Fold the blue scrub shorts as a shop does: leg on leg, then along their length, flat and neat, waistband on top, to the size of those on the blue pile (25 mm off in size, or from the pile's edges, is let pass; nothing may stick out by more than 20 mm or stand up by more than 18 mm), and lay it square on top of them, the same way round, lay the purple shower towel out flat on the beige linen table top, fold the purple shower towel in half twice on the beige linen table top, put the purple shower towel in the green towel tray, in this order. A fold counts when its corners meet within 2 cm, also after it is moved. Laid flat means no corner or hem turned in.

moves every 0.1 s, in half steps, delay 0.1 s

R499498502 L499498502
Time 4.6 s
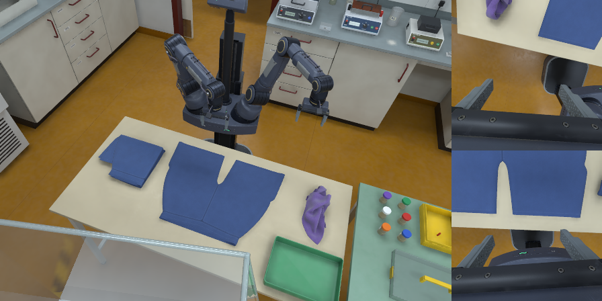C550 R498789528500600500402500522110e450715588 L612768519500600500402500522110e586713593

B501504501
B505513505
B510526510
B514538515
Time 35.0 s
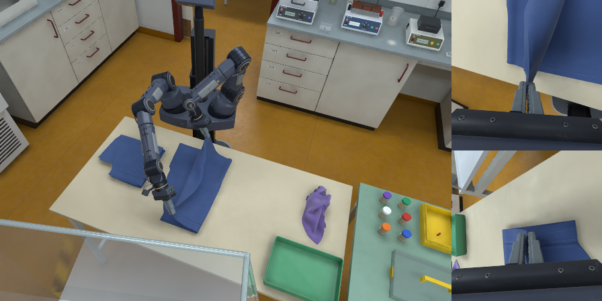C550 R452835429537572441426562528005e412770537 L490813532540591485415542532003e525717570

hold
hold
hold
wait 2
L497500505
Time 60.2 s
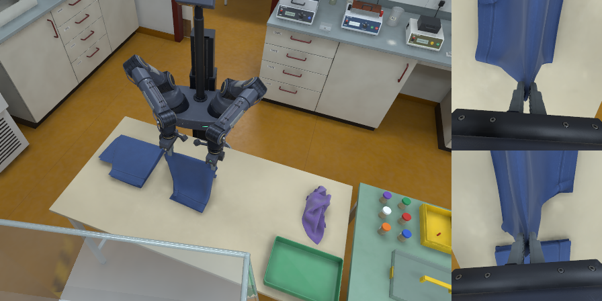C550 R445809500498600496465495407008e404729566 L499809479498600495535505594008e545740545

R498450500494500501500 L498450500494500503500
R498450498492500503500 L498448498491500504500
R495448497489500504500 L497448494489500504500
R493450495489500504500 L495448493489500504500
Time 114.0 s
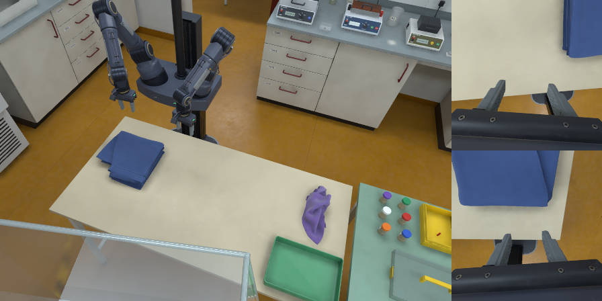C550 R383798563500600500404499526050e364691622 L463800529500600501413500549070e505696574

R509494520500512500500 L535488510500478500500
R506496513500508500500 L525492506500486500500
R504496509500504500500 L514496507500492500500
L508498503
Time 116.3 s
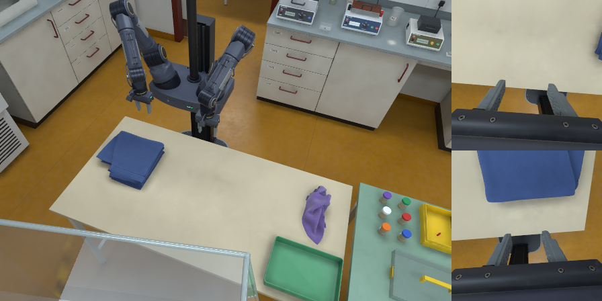C550 R408797559500600500406500534050e388690617 L493798523500600500406500534070e531693573

B498561501
B498565501
B498569501
B498570501
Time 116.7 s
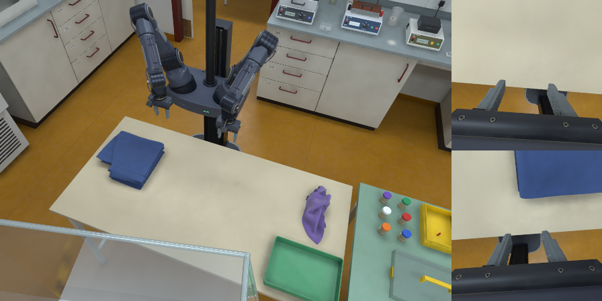C550 R433797550500600500406500534050e414690609 L518798514500600500406500534070e557693564

B499569501
B499569501
B498571500
B498567501
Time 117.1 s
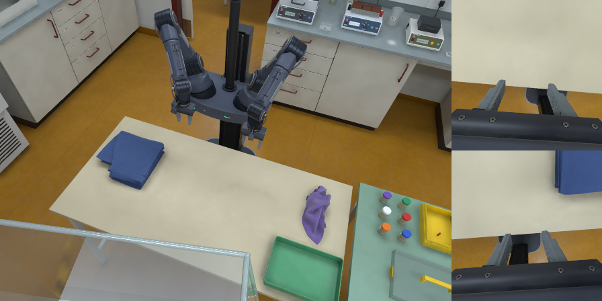C550 R463797540500600500406500534050e444690598 L548798504500600500406500534070e587693554

B498566501
B498562501
B498558500
B499552501
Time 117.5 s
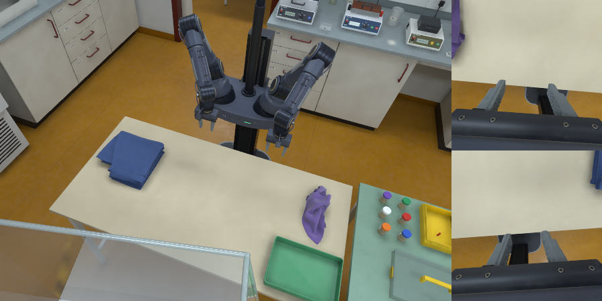C550 R492797531499600500406499533050e471690589 L577798495500600500406500534070e615693545

B499547501
B499541500
B499536500
B499528501
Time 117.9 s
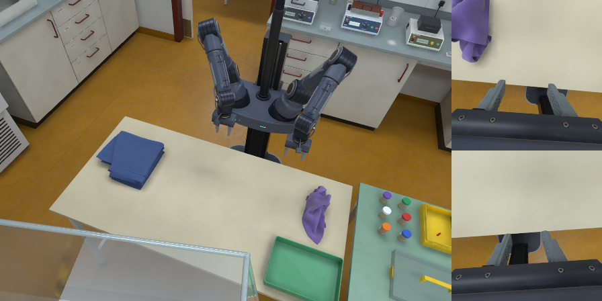C550 R512797524499600500406499533050e491690582 L597798488500600500406500534070e635693539

B499521501
B500513500
B500506500
hold
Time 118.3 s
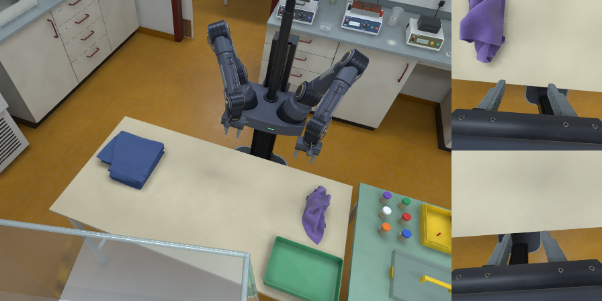C550 R521797521499600500406499533050e501690579 L607798485500600500406500533070e644693536

L499498503
hold
hold
L499506498498500496465
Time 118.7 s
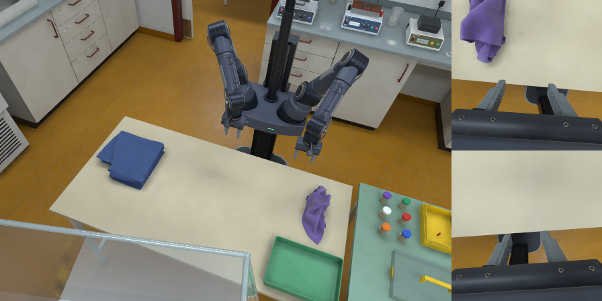C550 R521797521500600500406499533050e501690579 L607798485500600500406500533070e644693536

L498514495497500493500
L496526486494502485500
L497538479492502477500
L501548473490500472500
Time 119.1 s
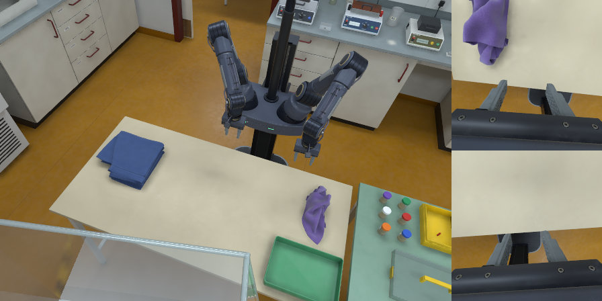C550 R521797521499600500406499533050e501690579 L606801483506600498406506534057e642694532

L503554472489500470500
L505556472488502468500
L508556473488502468500
L510558474488502468500
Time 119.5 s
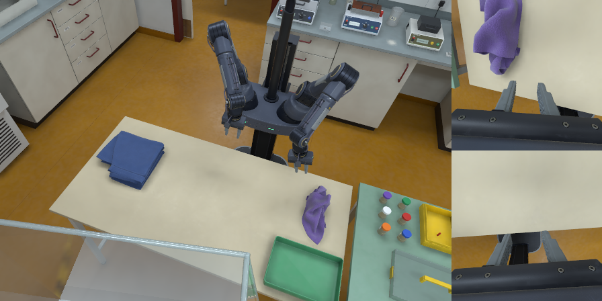C550 R521797520499600500406499533050e501690579 L607813477528595490410530533035e630700519

L515556474486502469500
L522554475488500473500
L528554475491500474500
L532550477491500475500
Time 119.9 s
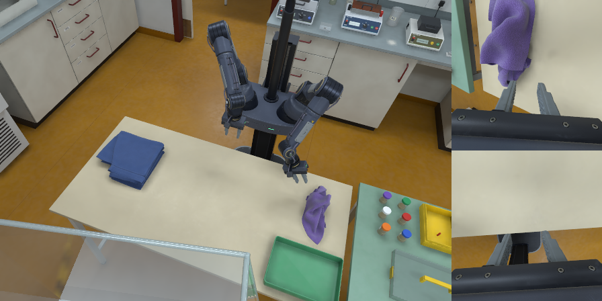C550 R521797520499600500406499533050e501690579 L610826470549585482420552530035e615710507

L531542480491500480500e464550468
L522526486494500487500
L515516494496500491500
L506506499
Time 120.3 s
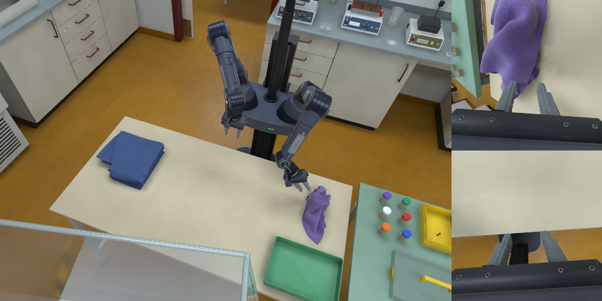C550 R521797520500600500406499533050e501690579 L616835466561576478429565526035e607720501

hold
L501498502
hold
hold
hold
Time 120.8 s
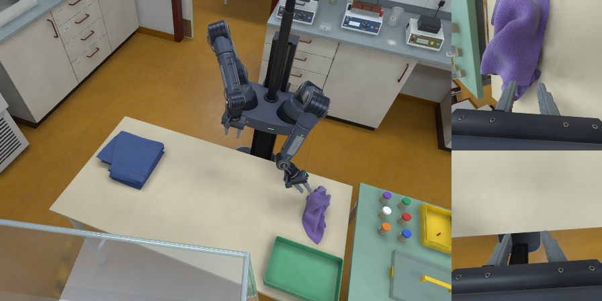C550 R521797520500600500406499533050e501690579 L617836465563574477430567526035e605721500

hold
L503500501
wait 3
L500500500
L501502497499500498500
L503508492498500495500
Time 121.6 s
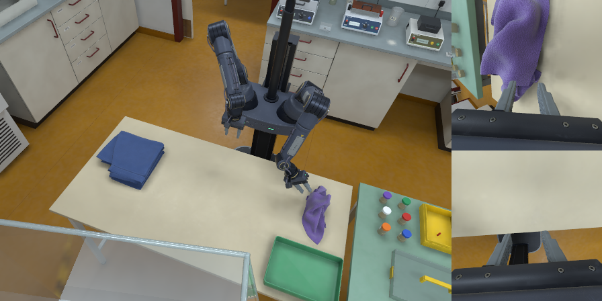C550 R521797521500600500406499533050e501690579 L617837465563574477430567526035e605722500

L503514488497500493500
L505516487497502493500
L510516489497502493500
L513516490497500493500
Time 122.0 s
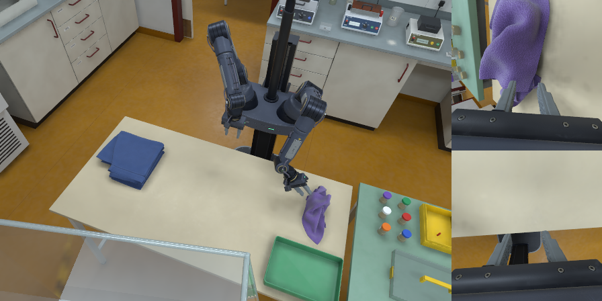C550 R521797520500600500406499533050e501690579 L618839462566571475434571525035e602726498

L514516492497500493500
L516516493
L519518494
L515514495500500500500
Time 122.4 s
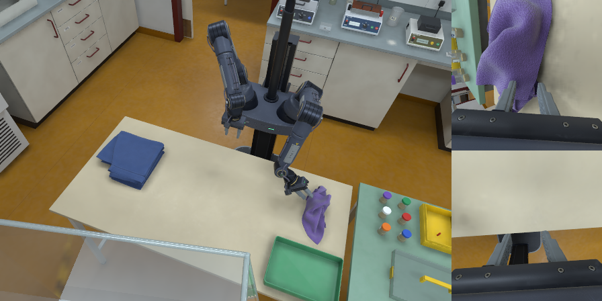C550 R521797520500600500406499533050e501690579 L621843460569567474437574523035e600731496

L510508498
hold
hold
hold
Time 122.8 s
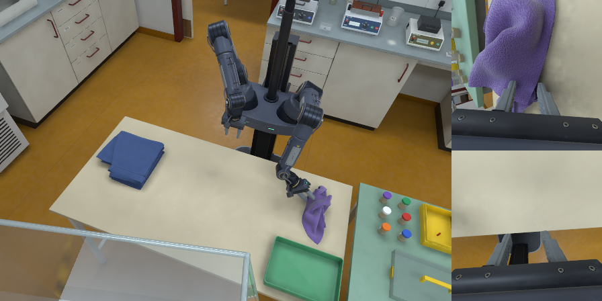C550 R521797521500600500406499533050e501690579 L623846459569567474437574523035e601733495

L501498502500500500493
hold
hold
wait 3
L501498502500500500493
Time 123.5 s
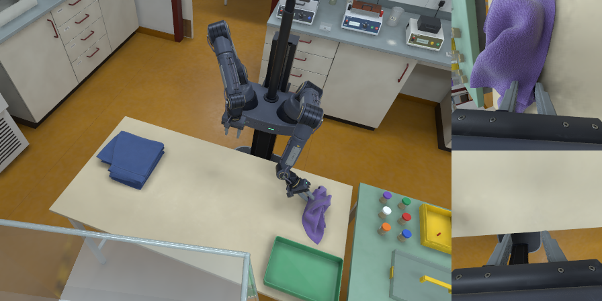C550 R521797520500600500406499533050e501690579 L623846459569567474437574524028e601733495

L503496501
L504496500500500500493
L505496502
L503496501500500500493
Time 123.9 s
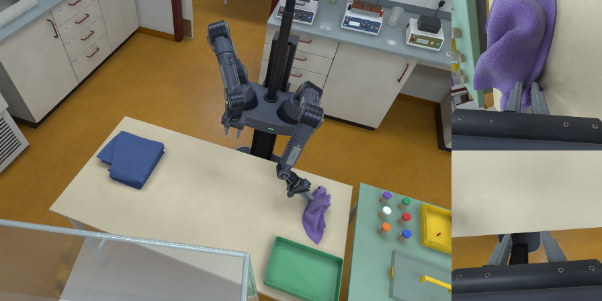C550 R521797520500600500406499533050e501690579 L624845459569567474437574524014e601733495

L503494501500500500493
L503496501500500500495
L503496501
hold
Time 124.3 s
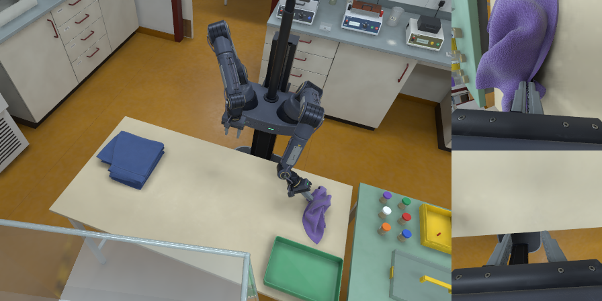C550 R521797521500600500406499533050e501690579 L624844459569567474437574524003e602732495

hold
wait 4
L501494502
L501488502501500502500
L499478503501500506500
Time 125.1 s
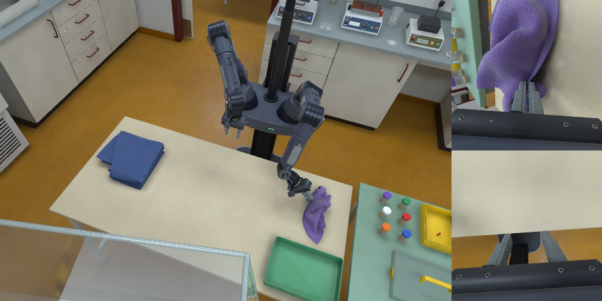C550 R521797520500600500406499533050e501690579 L624844459569567474437574524003e602731496

L498470501502500510500
L496458502505500511500
L495448502506500513500
L490438502505500517500
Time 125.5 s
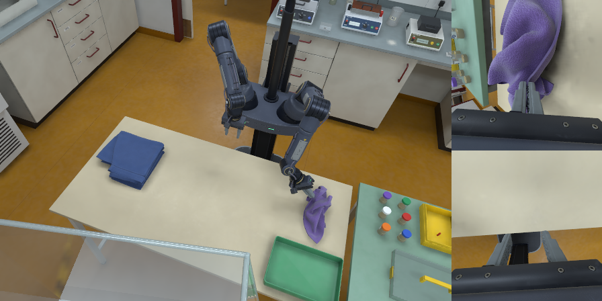C550 R521797520500600500406499533050e501690579 L624836458564573476432569526003e606724498

L487432501504500520500
L483428501503502523500
L478426501502502523500
L473428503500504524500e554452548
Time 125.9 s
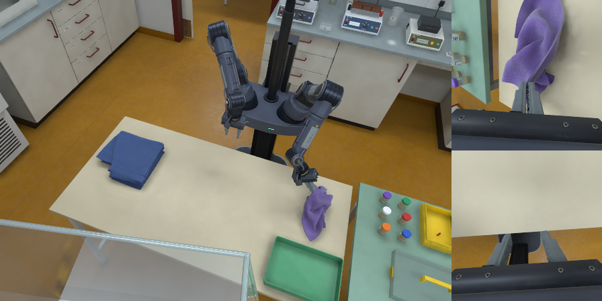C550 R521797520500600500406499533050e501690579 L620821458552583477422556528002e617711506

L469430503500504524500e551458547
L466430502500504524500
L461430502498504525500
L460432503498504525500
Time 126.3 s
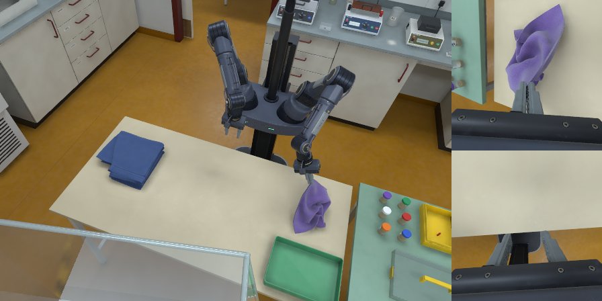C550 R521797520500600500406499533050e501690579 L613806459535590476414541531002e628701517

L460432504500504524500
L460432503497504523500
L457432501495504524500
L455436502494502520500
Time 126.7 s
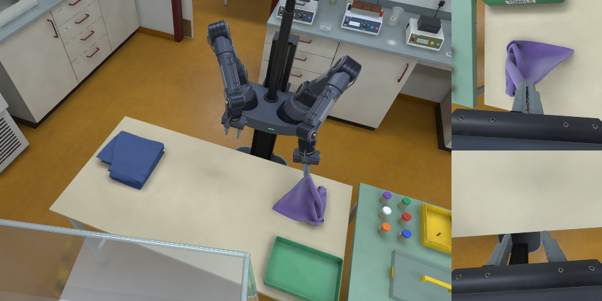C550 R521797520500600500406499533050e501690579 L604791459518595473409526533002e635695527

L454434500493502518500
L450434500493502518500
L450436500491502519500
L450440500491502519500
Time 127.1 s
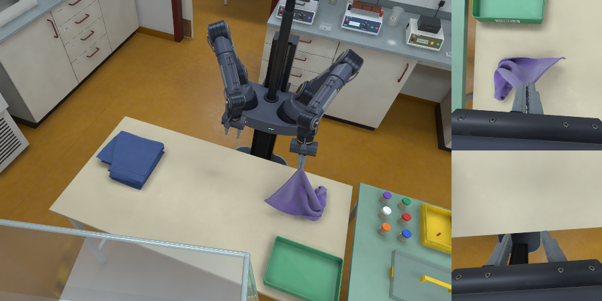C550 R521797520499600500406499533050e501690579 L594776459503595468407514534002e638692534

L450442500492502517500
L454448500493502514500
L461456500493502514500
L468466501494500511500
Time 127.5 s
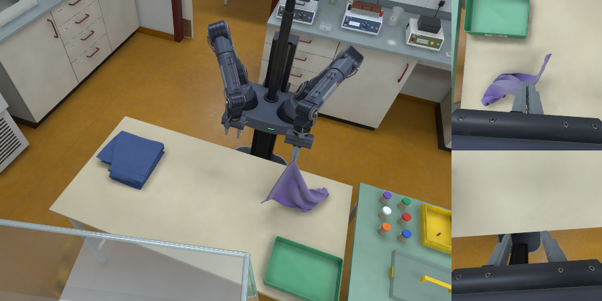C550 R521797520500600500406499533050e501690579 L583765459491592463406505534002e638690537

L474472501495500509500
L483482501498502505500
L490488502500502504500
hold
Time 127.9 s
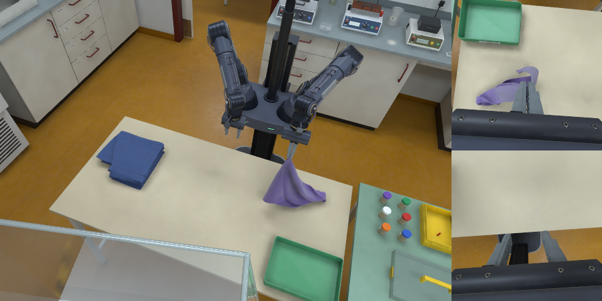C550 R521797520500600500406499533050e501690579 L578760458486591461406501535002e638690538

hold
hold
hold
hold
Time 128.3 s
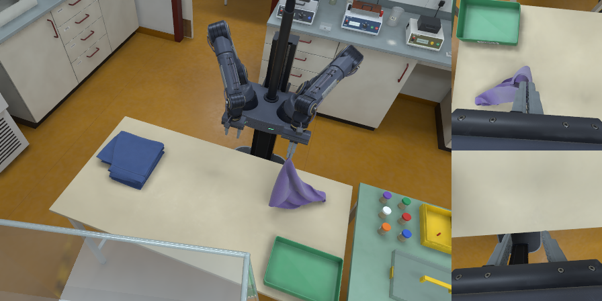C550 R521797520500600500406499533050e501690579 L578760458485591461406500535002e638690538

hold
hold
hold
hold
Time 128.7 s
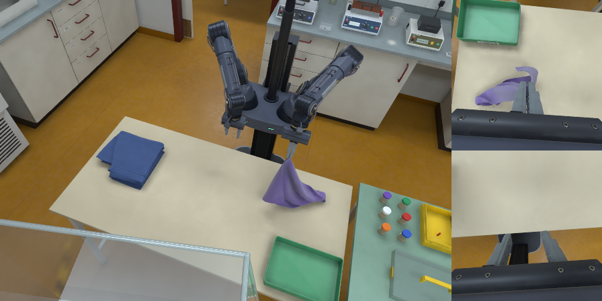C550 R521797520500600500406499533050e501690579 L578760458485591461406500535002e638690538

hold
hold
hold
hold
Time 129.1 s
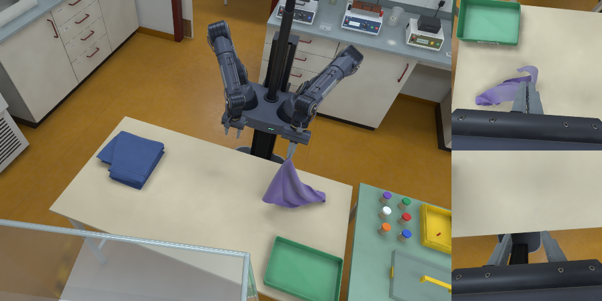C550 R521797520500600500406499533050e501690579 L578760458485591461406500535002e638690538

hold
hold
hold
hold
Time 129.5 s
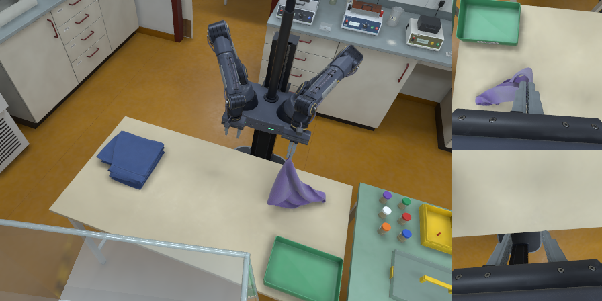C550 R521797520500600500406499533050e501690579 L578760458485591461406500535002e638690538

hold
hold
hold
hold
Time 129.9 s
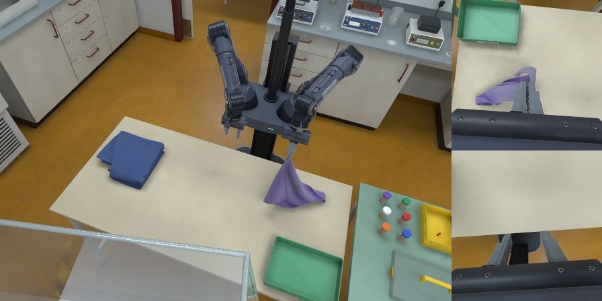C550 R521797520500600500406499533050e501690579 L578760458485591461406500535002e638690538

hold
hold
hold
hold
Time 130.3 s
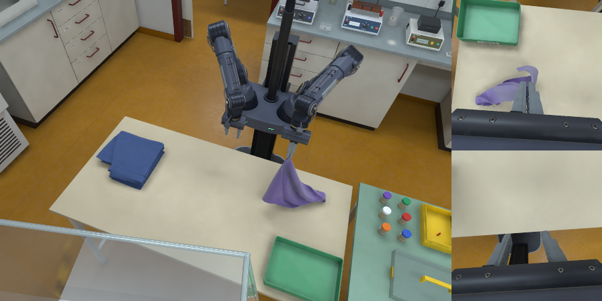C550 R521797520500600500406499533050e501690579 L578760458485591461406500535002e638690538

hold
hold
hold
hold
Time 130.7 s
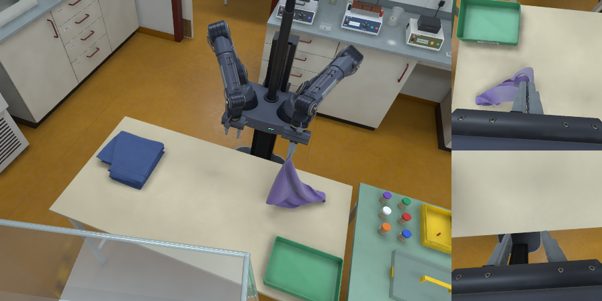C550 R521797520500600500406499533050e501690579 L578760458485591461406500535002e638690538

hold
hold
hold
hold
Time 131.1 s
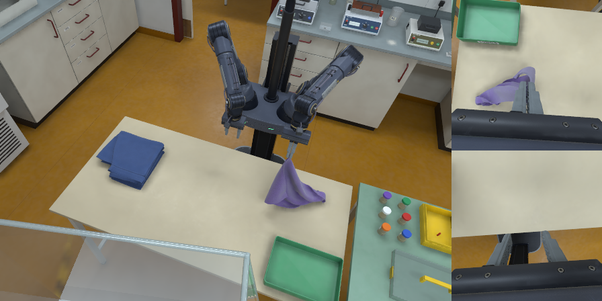C550 R521797520500600500406499533050e501690579 L578760458485591461406500535002e638690538

hold
hold
hold
hold
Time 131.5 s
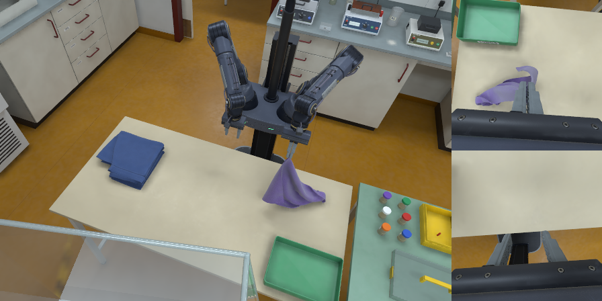C550 R521797520500600500406499533050e501690579 L578760458485591461406500535002e638690538

hold
hold
hold
R501500502500498500530
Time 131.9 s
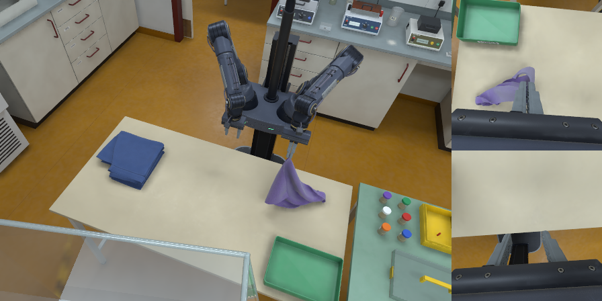C550 R521797520500600500406499533050e501690579 L578760458485591461406500535002e638690538

R504500500497496499500
R507500497497492497500
R510502493497488497500
R515504489494484496500
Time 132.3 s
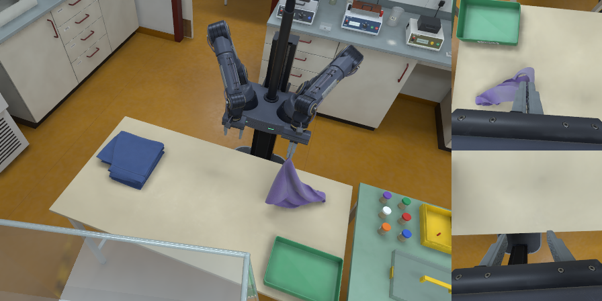C550 R522797520501600499404501529072e501690579 L578760458485591461406500535002e638690538

R520504487491478495500
R525506487491474495500
R528508483490470493500
R529508481488470492500
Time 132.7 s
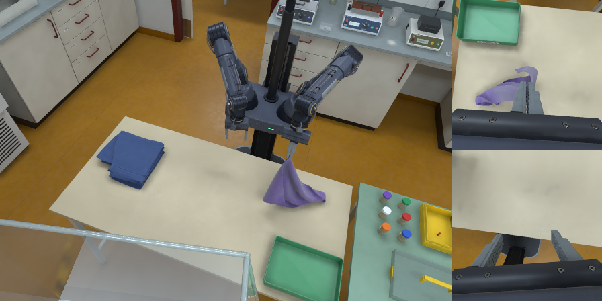C550 R527798516505600493401506511080e500691577 L578760458485591461406500535002e638690538

R529508481488470492500
R529508483488468492500
R528506483488470492500
R528506483490470493500
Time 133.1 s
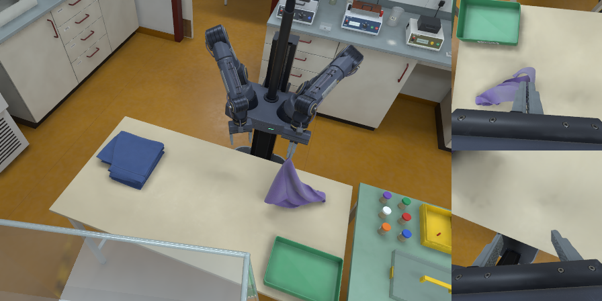C550 R533800512513598487402511487080e499692574 L578760458485591461406500535002e638690538

R529508481490470493500
R531508480488468492500
R528508483488468492500
R528506483488470492500
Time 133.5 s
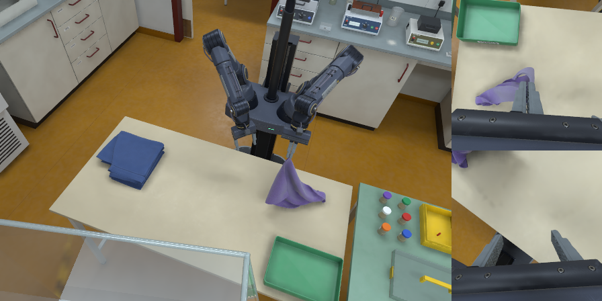C550 R540802507522596483408514462080e496695569 L578760458485591461406500535002e638690538

R527506482490470491500
R529508481490470493500
R529508481489470494500
R529508483488470492500
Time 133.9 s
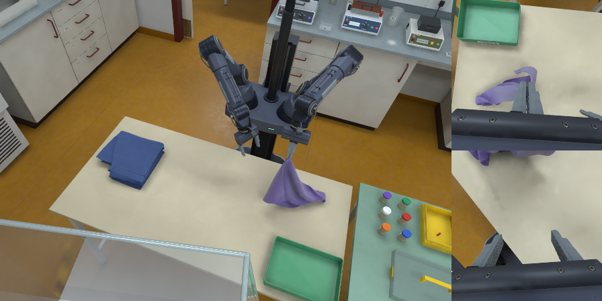C550 R546804502531593482421515441080e492700564 L578760458485591461406500535002e638690538

R527508482490470491500
R524506485490472493500
R520504487491478495500
R517504490494482496500
